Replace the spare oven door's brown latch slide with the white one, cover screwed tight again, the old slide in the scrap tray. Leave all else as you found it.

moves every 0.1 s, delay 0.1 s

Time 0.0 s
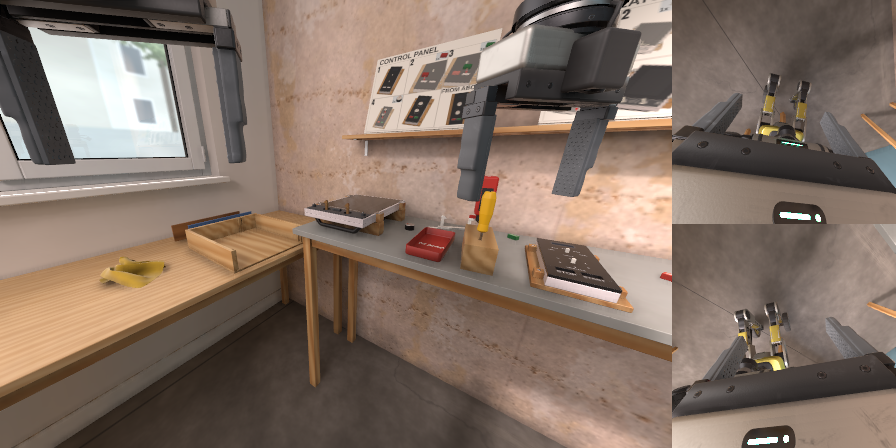C518 R548507309500600500598500520110e596478262 L466498295500600500598500520110e418477253 E489518

hold
R500498500 L500498500
R500494500e500494500 L500494500e500494500
R500488500e500487500 L500488500e500487500
R500482500e500482500 L500482500e499481500
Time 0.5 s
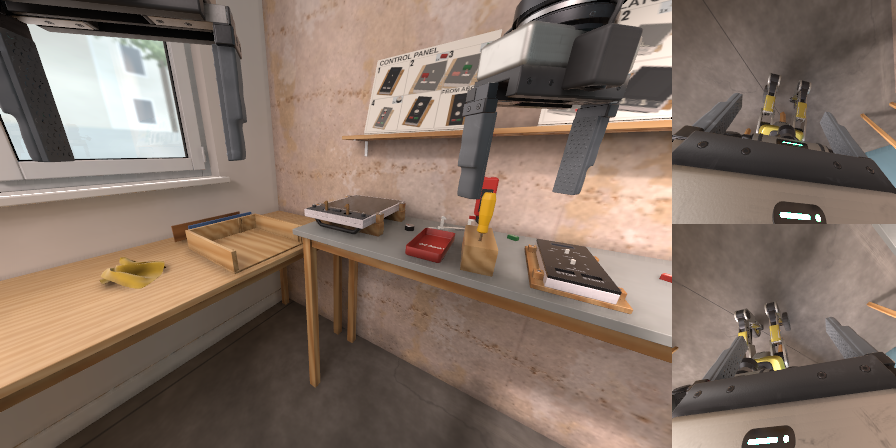C518 R548506309500600500598500520110e596479262 L466497295500600500598500520110e418477253 E489518

R500478500e499479500 L500477500e501479500
R500475500e498478500 L500474500e502478500
R500475500e498478500 L500476500e502478500
R500478500e499479500 L500478500e500479500
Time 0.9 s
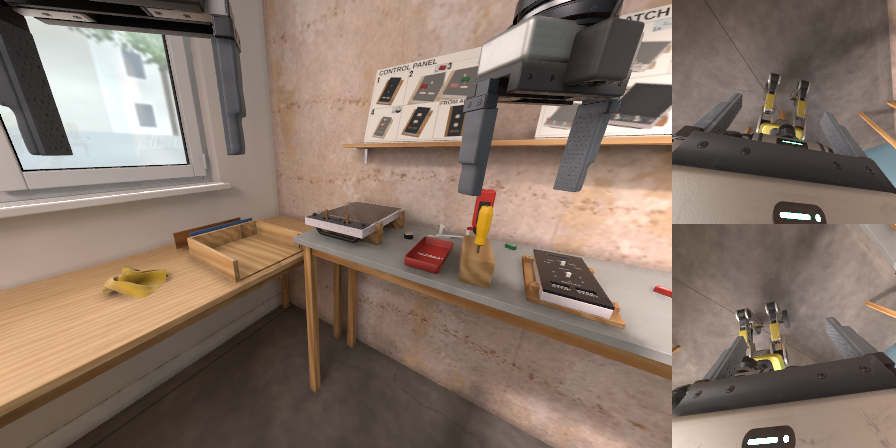C518 R548505309500600500598500520110e596478262 L466496295500600500598500520110e419476253 E489518

R500480500e500479500 L500480500e500479500
R500479500e500479500 L500480500e500479500
R500479500e500479500 L500479500e500479500
R500479500e500479500 L500479500e500479500
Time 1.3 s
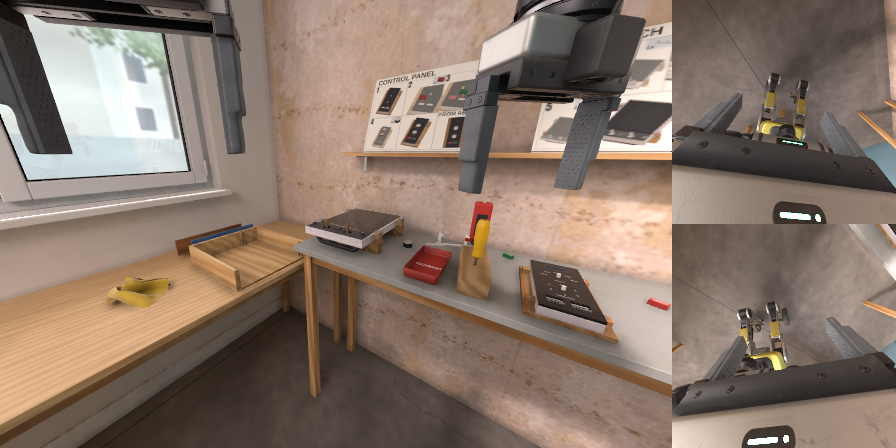C518 R548505309500600500598500520110e595479262 L466496295500600500598500520110e419477253 E489518

R500479500e500479500 L500479500e500479500
R500479500e500479500 L500480500e500479500
R500481500e501480500 L500480500e499480501
R500481500e501480500 L500480500e499480501
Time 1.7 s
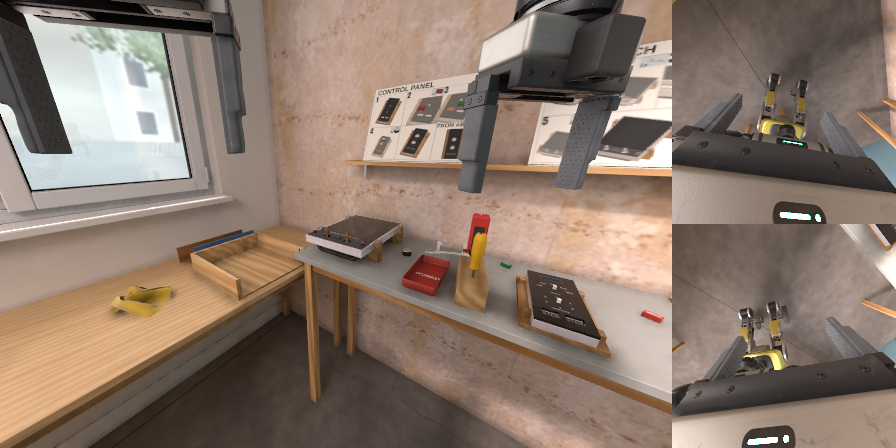C518 R548505309500600500598500520110e595477262 L466496295500600500598500520110e419476253 E489518

R500479500e500479500 L500479500e500479500
R500478500e500479500 L500479500e500479499
R500480500e500479500 L500480500e500479500
R500484500e502481500 L500484500e497480500
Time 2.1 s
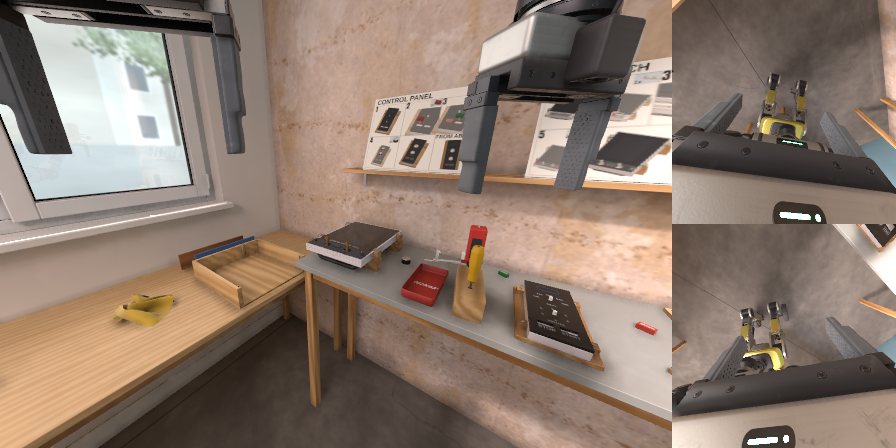C518 R548505309500600500598500520110e595477262 L466496295500600500598500520110e419476253 E489518

R500490500e503485500 L500490500e496485500
R500496500 L500496500
L500499500
hold
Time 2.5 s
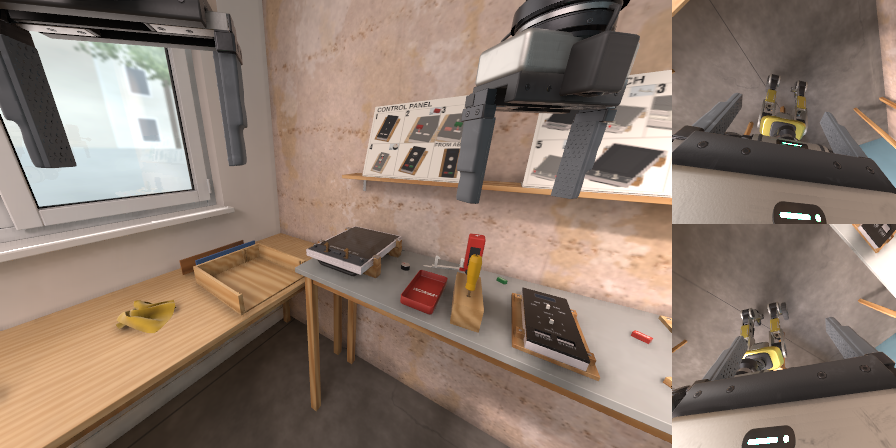C518 R548507309500600500598500520110e596478262 L466498295500600500598500520110e418477253 E489518

hold
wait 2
R501499500
R503499500501501500500
R507499501501503501500
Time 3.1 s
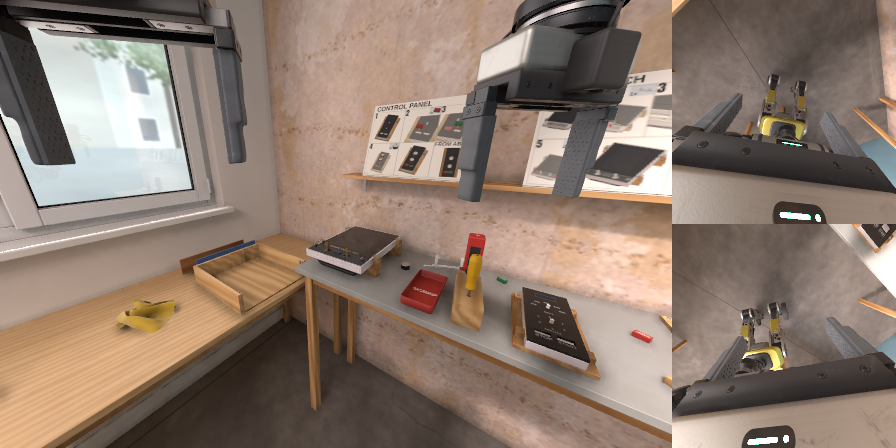C518 R548507309500600500598500520110e596478262 L466498295500600500598500520110e418477253 E489518

R510499501501504501500
R514499501502506502500e507502490
R517499500503507502500e509503486
R520500500503508502500e512505486
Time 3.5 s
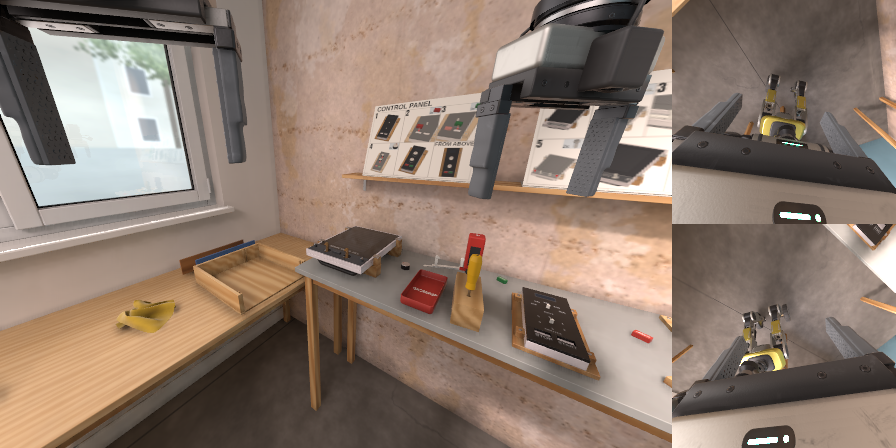C518 R552506309499600502599501514110e599479259 L466498295500600500598500520110e418477253 E489518

R523501500503509503500e513507486
R525502500503510504500e515510485
R527502499503510504500e516512484
R529504499503511505500e517514483
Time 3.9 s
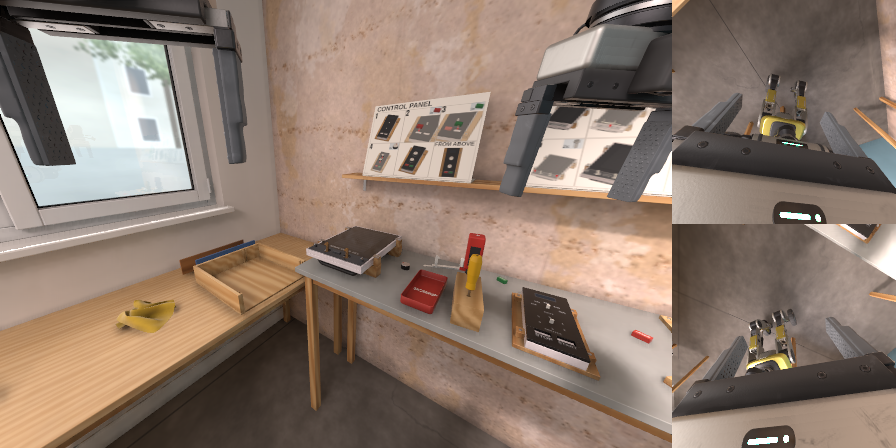C518 R560507309495600506600505503110e605483253 L466498295500600500598500520110e418477253 E489518

R530507498503511506500e518517482
R530510498502511506500e519520483
R529513498502511507500e519522485
R527516499502511508500e519525486
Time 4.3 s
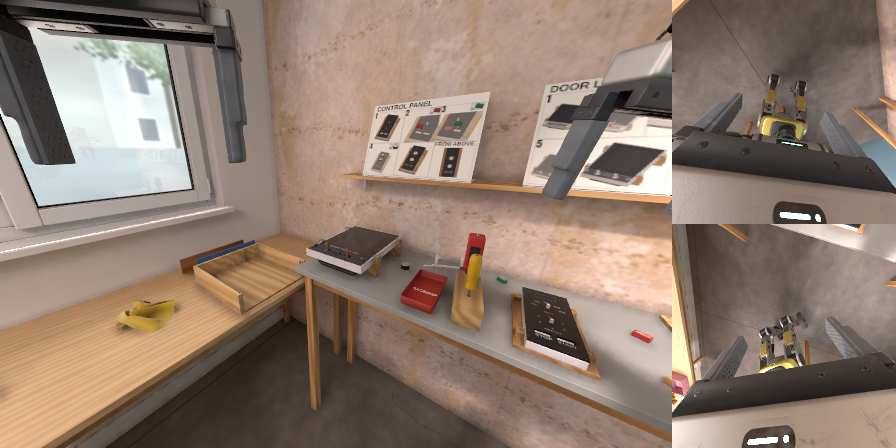C518 R574510308487598513598515485110e613490246 L466498295500600500598500520110e418477253 E489518

R524518499501510508500e518527488
R521521500500509508500e516528491
R517524502500507509500e516531494
R512526504500506509500e515533497
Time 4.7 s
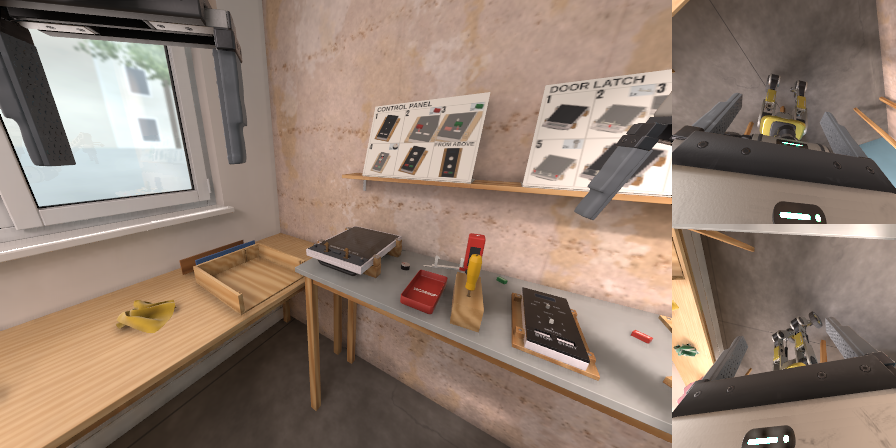C518 R584517308478596517593526472110e621502241 L466498295500600500598500520110e418477253 E489518

R506527506500505509500e513533501
R500527507499503508500e511534506
R494527509499501508500e509533510
R488526511499499507500e506529515
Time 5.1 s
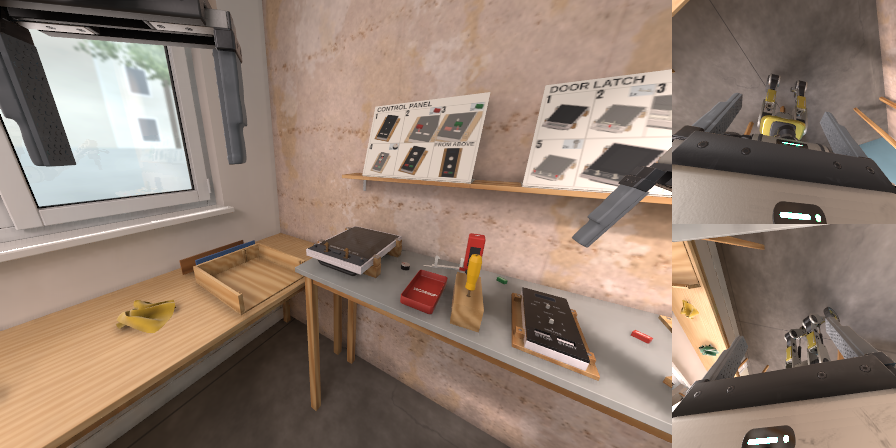C518 R588529310465592519585539465110e627517242 L466498295500600500598500520110e418477254 E489518

R483524512498498506500e504526519
R477523512498496505500e502524524
R473520513498494505500e501523526
R469518512498492504500e498517530
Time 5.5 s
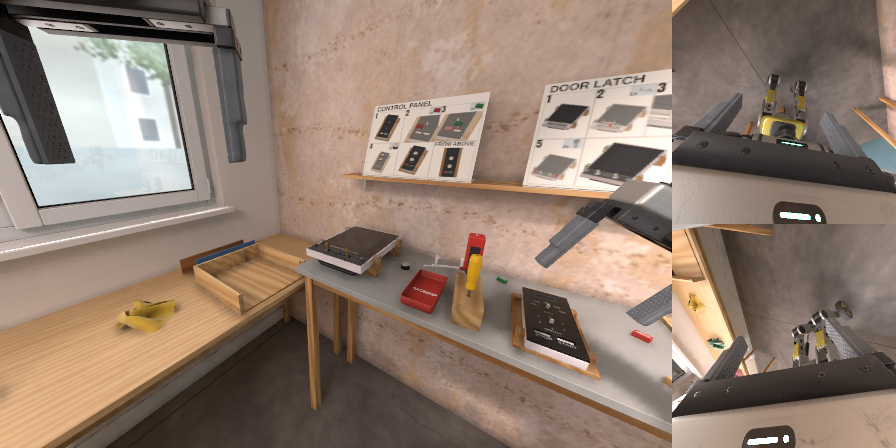C518 R581540315456588516582547466110e628528249 L466498295500600500598500520110e418477253 E489518

R466515512498491502500
R465513510498490500500
R466512508498489499500e490503532 Le500500500
R467510507498489498500e488496529
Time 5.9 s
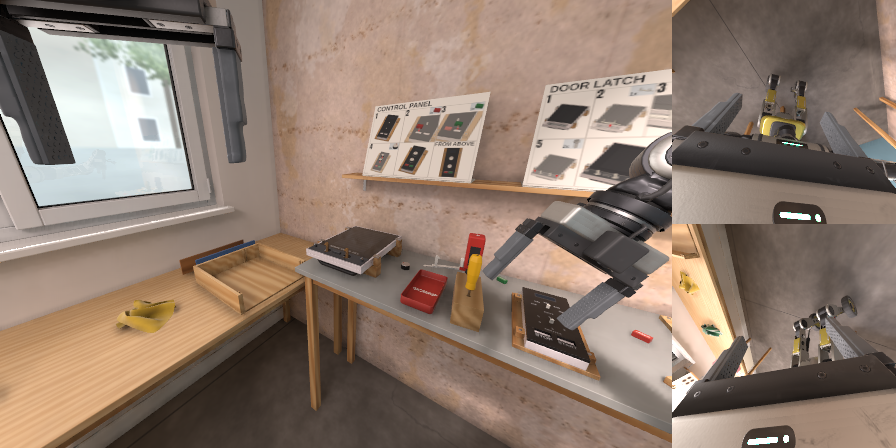C518 R568546320451587508583549474110e626535263 L466498295500600500598500520110e418477253 E489518

R466507506498489496500e487490530
R469507504499490494500e486487528
R474506503500491493500e486485524
R478505502500492492500e486483521
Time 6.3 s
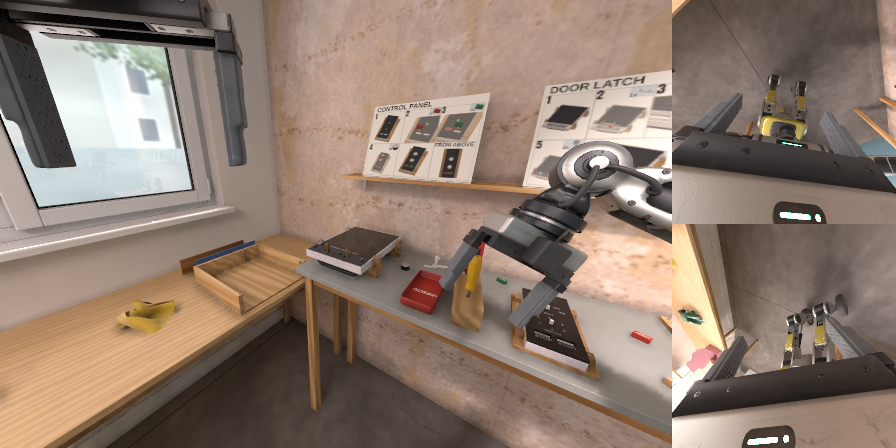C518 R553551323456590497590543488110e621532276 L466498295500600500598500520110e418477253 E489518

R482504502500494491500e486480518
R486504502501495490500e486479515
R489503502502495490500e487479512
R492502502502496490500e487480510
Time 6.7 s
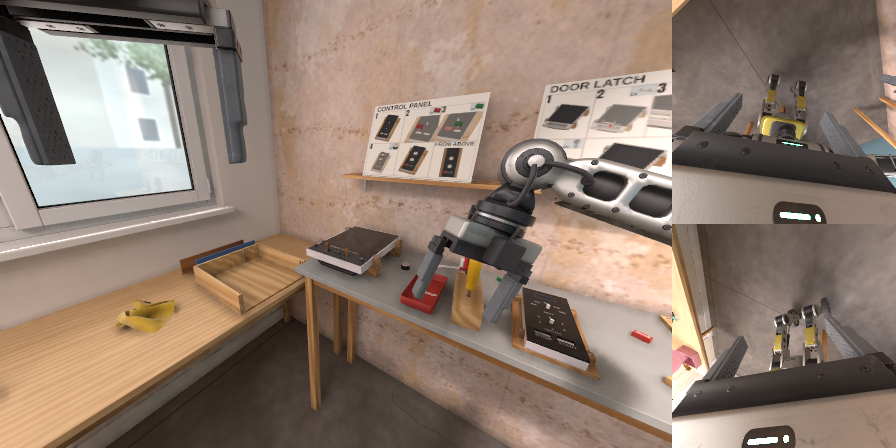C518 R545552323468594493595532496110e615523284 L466498295500600500598500520110e418477253 E489518

R495501502502497490500e488477506
R498501502502498491500e489479504
R499500502502499492500e490481502
R501500502502500492500e491483501
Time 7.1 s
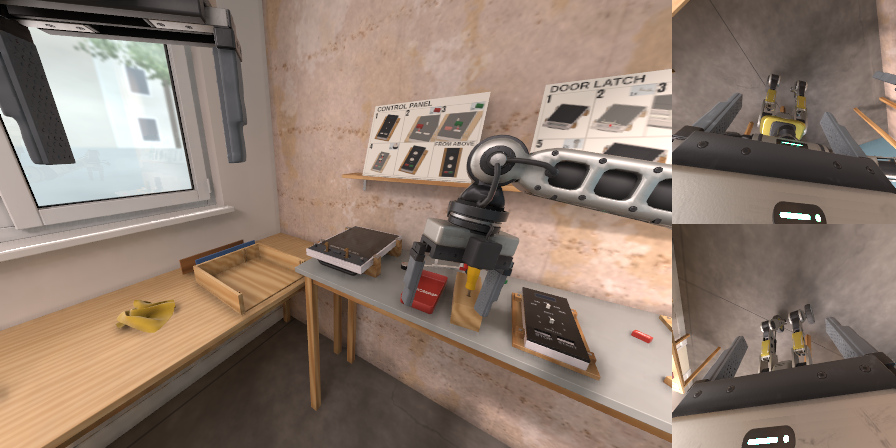C518 R542553324484599495599516503110e609514287 L466498295500600500598500520110e418477253 E489518

R502500502502500492500
R503499502502500494500e493487500
R503499502502500495500
R502499502502500496500e496490498
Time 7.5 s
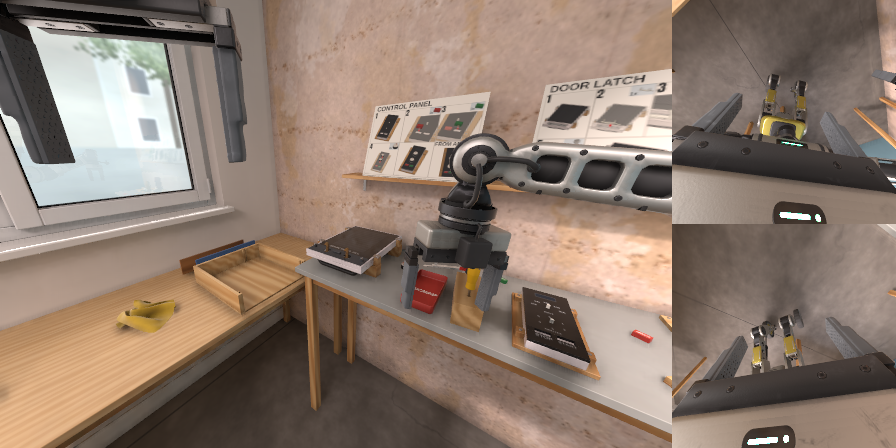C518 R543553325495600498600505503110e606507288 L466498295500600500598500520110e418477253 E489518

R502500501501500497500
R501499501
R501500501500500499500
R500500500
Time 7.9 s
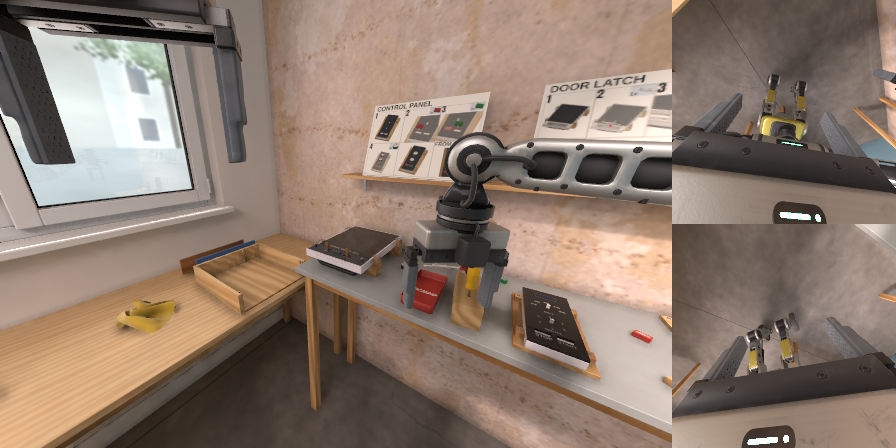C518 R544553326500600500600500503110e605505287 L466498295500600500598500520110e418477253 E489518

hold
hold
E500501
E507514
E521540
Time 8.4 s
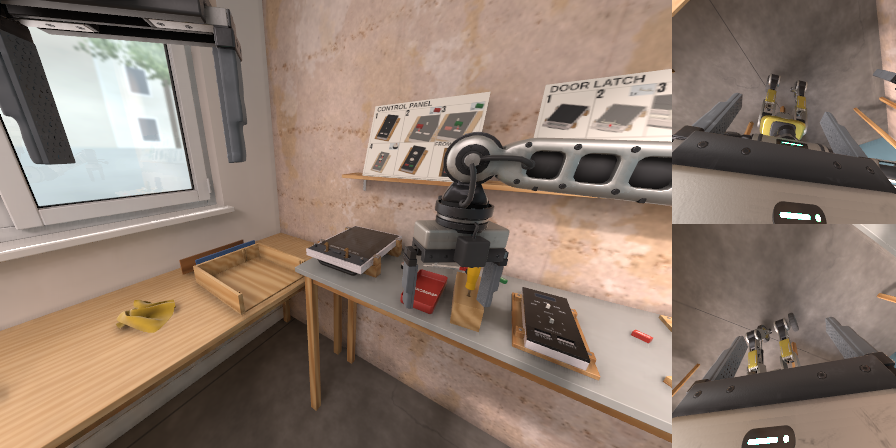C518 R544553326500600500600500504110e604505287 L466498295500600500598500520110e418477253 E489518

E535567
E542581
E537573
E524547
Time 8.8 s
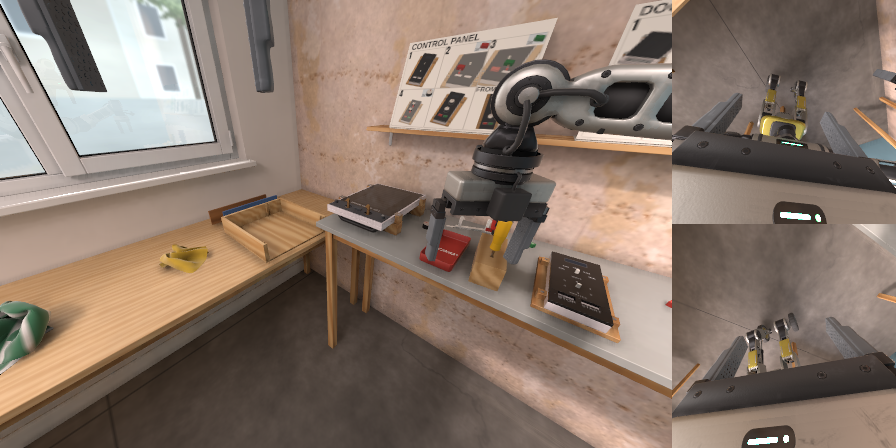C530 R555548322500600500600500492110e611500277 L474493300500600500600500509110e421472265 E495531

hold
hold
hold
hold
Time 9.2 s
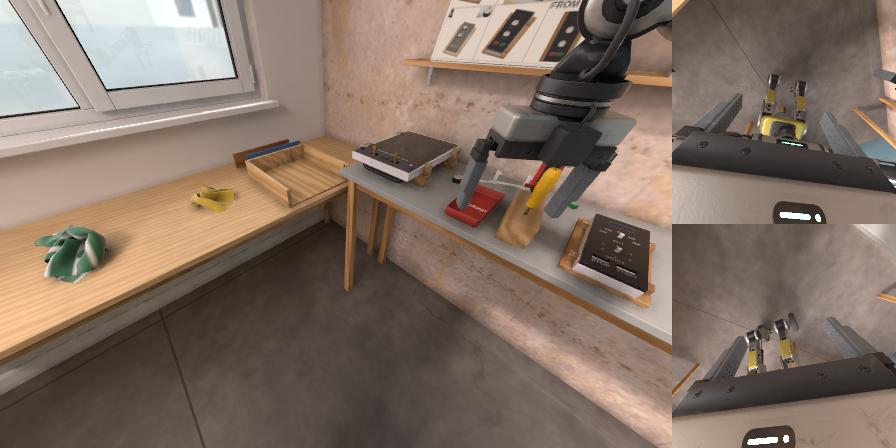C540 R562545319500600500599500484110e614497269 L480490304500600500600500500110e425469273 E500540

hold
hold
R493498498
R485497496
R476495494e489488507
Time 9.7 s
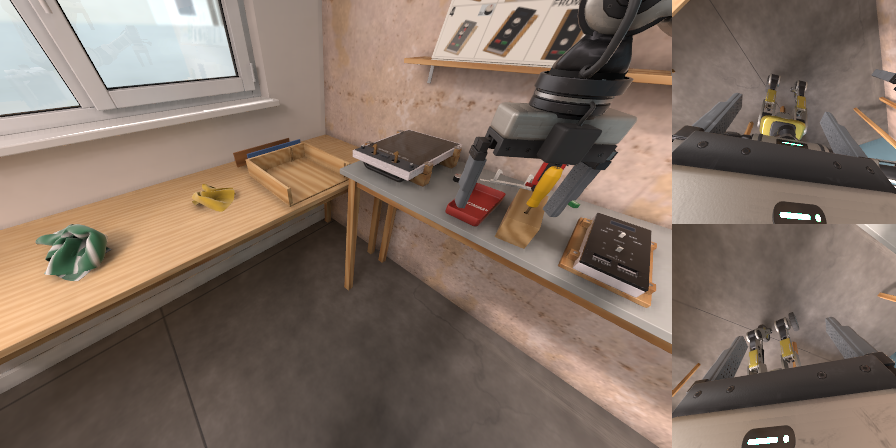C540 R560544319500600500599500484110e614496270 L480490304500600500600500500110e424469273 E500540

R472494493e486486508
R475494494e487488507
R482496495
R491498498
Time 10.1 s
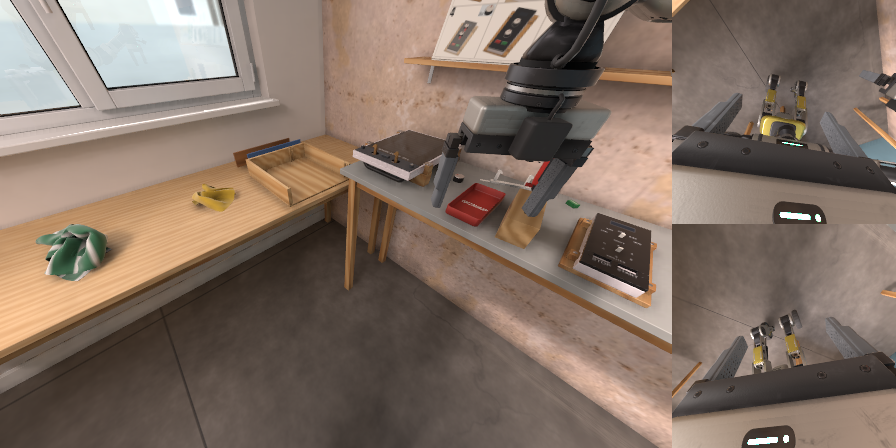C540 R550542316500600500599500484110e608491273 L480490304500600500600500500110e425469273 E500540

hold
R500500500
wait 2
B504500498
B512500495
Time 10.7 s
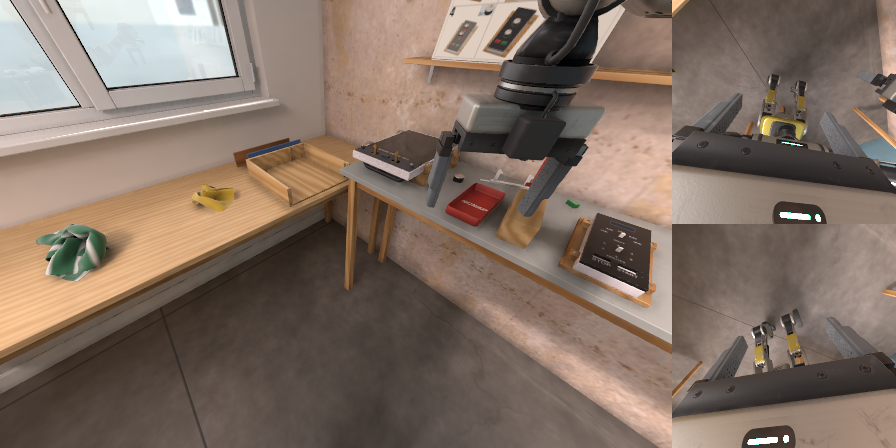C540 R549542316500600500599500484110e607490274 L480490304500600500600500500110e425469273 E500540

B521500492
B529500489
B536499485
B544499482
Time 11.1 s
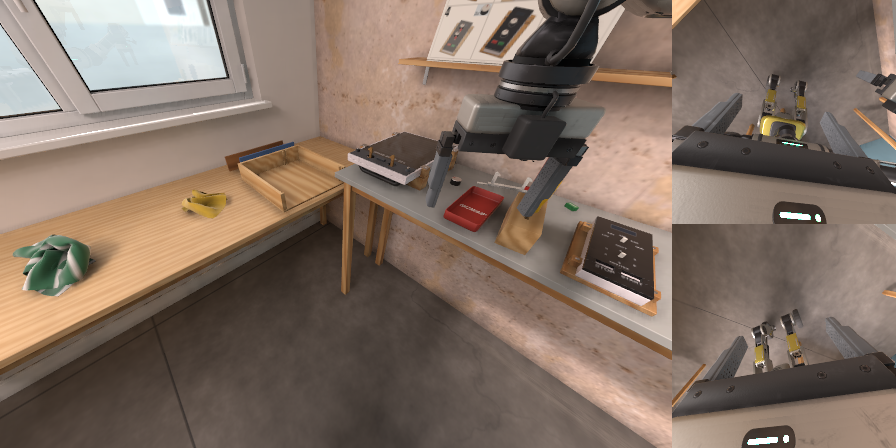C540 R549542316500600500599500484110e607490272 L480490304500600500600500500110e424469271 E500540

B550499480
B556499478
B561499475
B565499474
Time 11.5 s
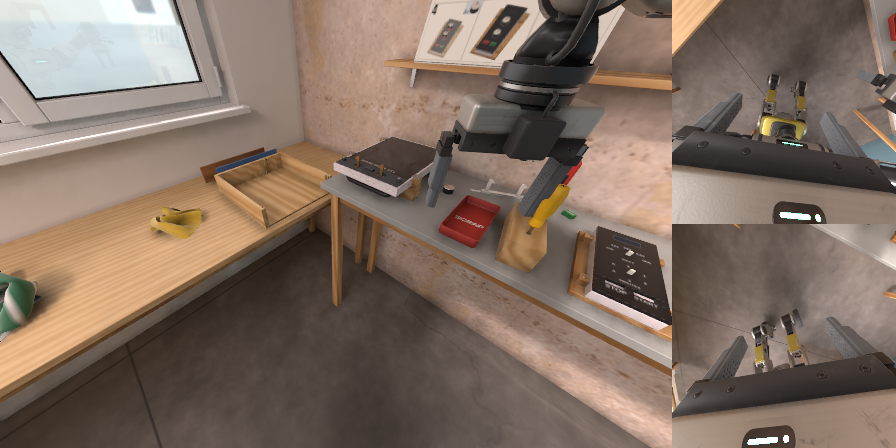C540 R549542316500600500599500484110e607491271 L480490304500600500600500500110e424469269 E500540

B567498473
B569498472
L501500500 B571498471
B571498471
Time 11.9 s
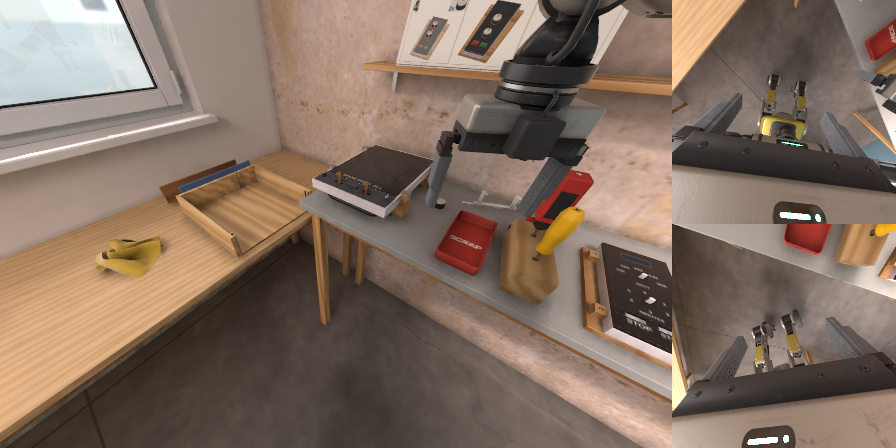C540 R549542316500600500599500484110e607491271 L480490304500600500600500500110e424469269 E500540

B570498471
B568498472
B565498474
B561499476
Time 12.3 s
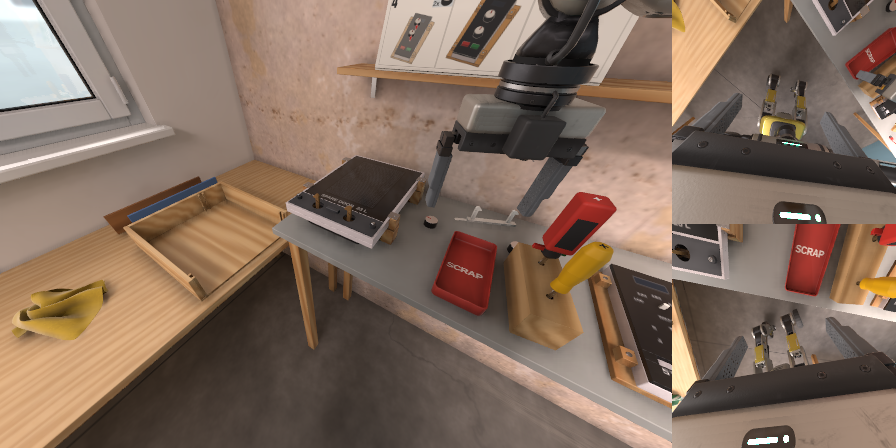C540 R549542316500600500599500484110e607490273 L480490305500600500600500500110e425469273 E500540

B556499477
B550499479
B544499482
B537500485
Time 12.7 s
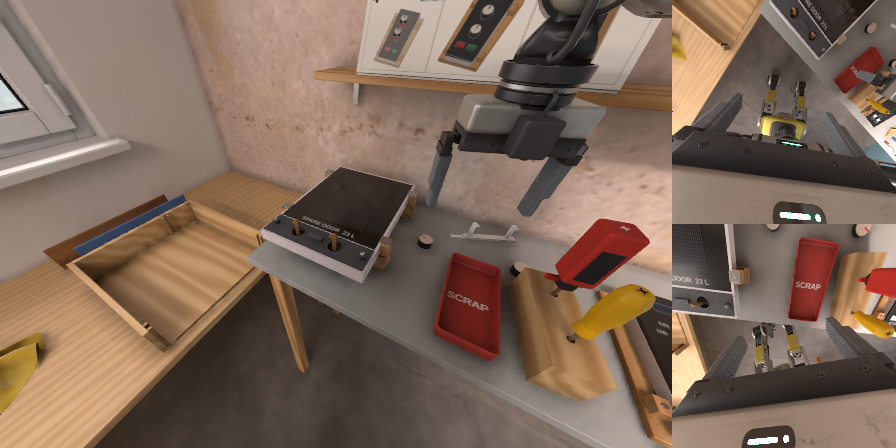C540 R549542316500600500599500484110e607490272 L480490305500600500600500500110e424469270 E500540

B530500488
B521500492
B513500495
B505500497
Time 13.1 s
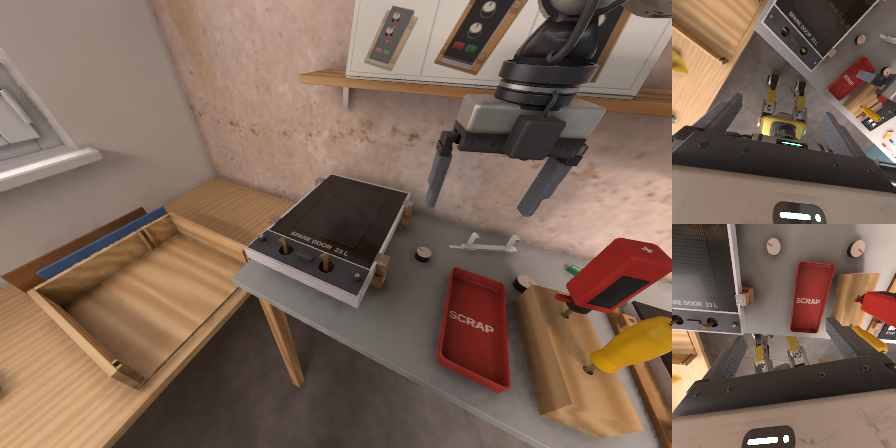C540 R549542316500600500599500484110e607490273 L480490305500600500600500500110e425469272 E500540

B500500492
B499500482
B500500469
R501500500 B501500458
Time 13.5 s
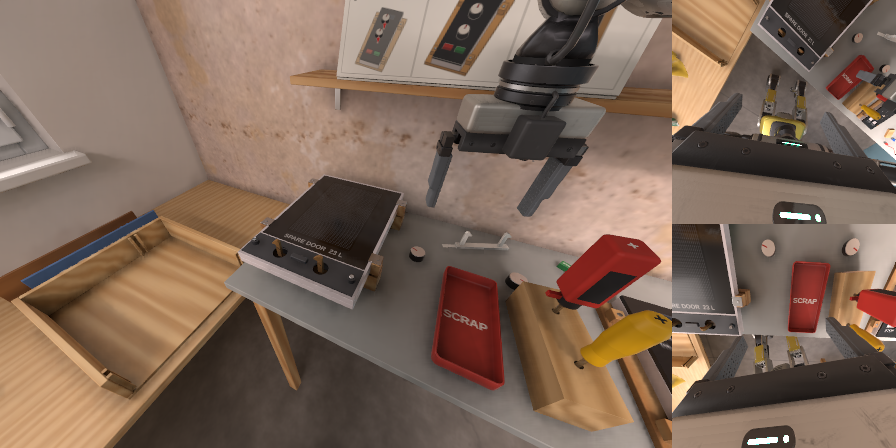C540 R549542316500600500599500484110e607491275 L480490304500600500600500500110e424469273 E500540

R501500500500501500500 B501500447
B501500438
L501500500 B501500432
R501500500 L501500500 B500500427
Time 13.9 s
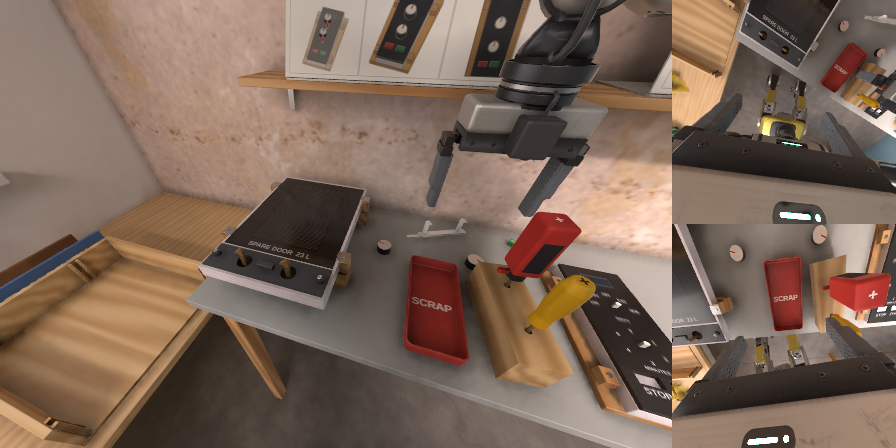C540 R549542316500600500598500483110e606490276 L480490304500600500600500500110e423469271 E500540

B500500423
B500500422
B501500423
B501500427
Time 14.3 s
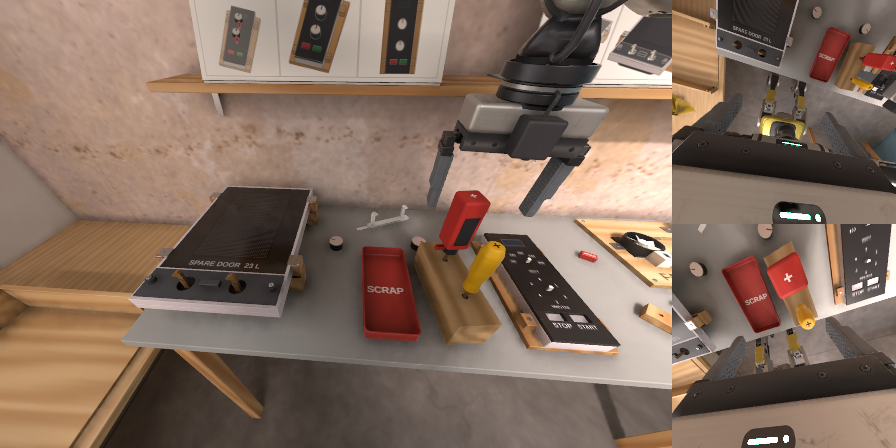C540 R549542316500600500598500483110e606491276 L480490304500600500600500500110e423469271 E500540

B500500432
B500500439
B500500447
R499500500 B500500457
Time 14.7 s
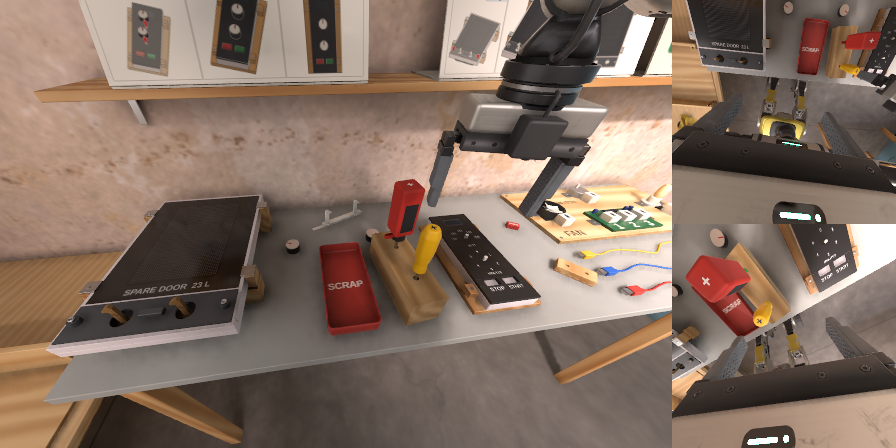C540 R549542316500600500598500483110e606491275 L480490304500600500600500500110e424469272 E500540

B500500469
R499500500 B500500481
L499500500
R499500501
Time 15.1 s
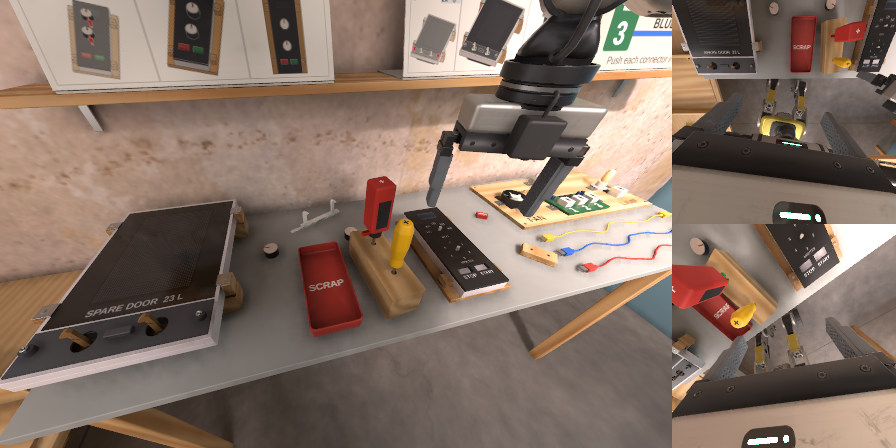C540 R549542315500600500599500483110e607491273 L480490304500600500600500500110e425469273 E500540

L499500500
hold
hold
R508501503500500500494 L506507506500498500497
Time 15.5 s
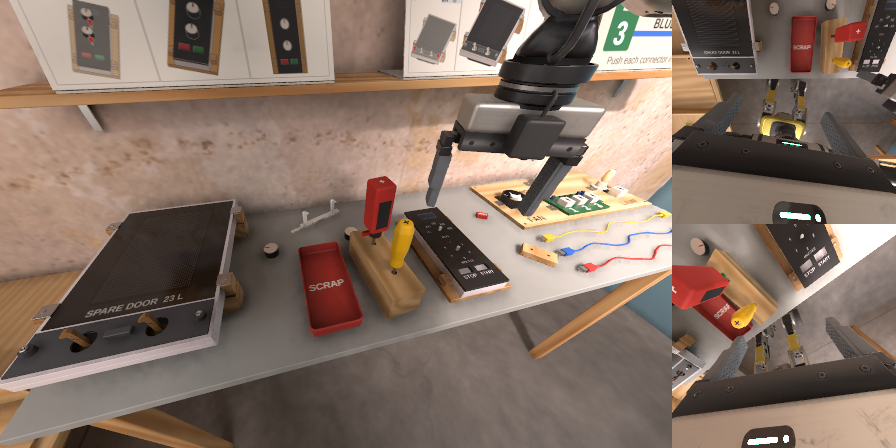C540 R549542316500600500598500483110e607490274 L480490304500600500600500500110e425469273 E500540

R517502508500500500482 L513515513500496500490
R528504513 L524524523500494500500
R536505516500500500488 L530531530500493500492
R539505517 L534536534500491500500
